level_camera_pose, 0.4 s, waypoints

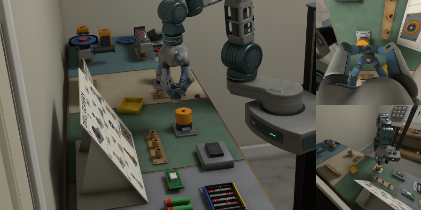R 19 676 1608, 0 100 -1, -80 0 60, 29, tips 0 -23 156, 24 0 158, 0 25 157, -25 0 157. Base. Camera 838, -2 41 91, 100 6 0
R505669652500600499420500560029t500500500i500500500m500500500r500500500 B500500500

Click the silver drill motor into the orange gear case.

R510672655500600500420500560014t500522488i463500477m500464478r535500479
